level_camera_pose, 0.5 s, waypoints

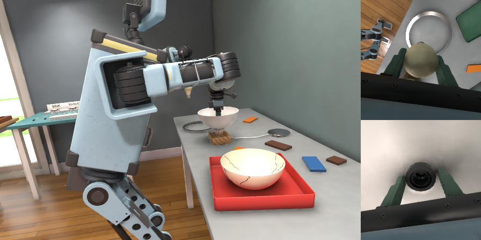R 166 330 1118, 0 100 1, -8 1 -100, 64. L 30 170 1383, -1 100 0, 89 1 46, 55. Base. Camera 438, -3 26 96, 100 10 0
R542583530500600501492501400064 L507542596499600500589501546055 B500500500

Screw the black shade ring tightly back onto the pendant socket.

R542583530500600501583500444064 L507542596499600500589501545051
